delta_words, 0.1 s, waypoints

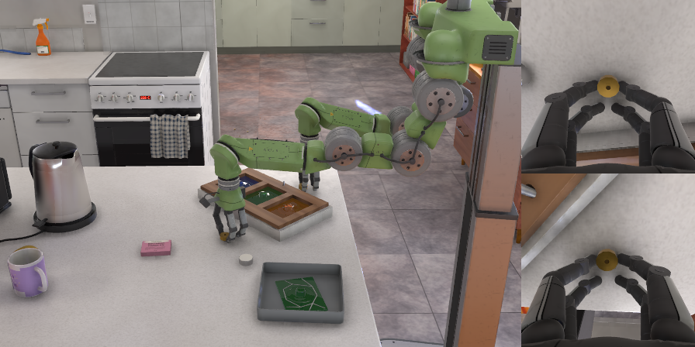R 146 902 1872, 0 100 0, -10 0 100, 26, tips 18 -22 146, 18 20 147, -18 18 146, -18 -18 146. L -97 903 1561, 0 100 0, -54 0 84, 24, tips 18 20 146, 18 -20 146, -18 -12 144, -18 13 143. Base. Camera 918, -1 42 91, 100 1 0

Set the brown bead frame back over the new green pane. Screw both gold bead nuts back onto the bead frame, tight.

R up 2 close 16t500511496i500483494m500486495r500514495 L up 4 tipaway 0 close 15t500488496i500517494m500509497r500491497 B500500500
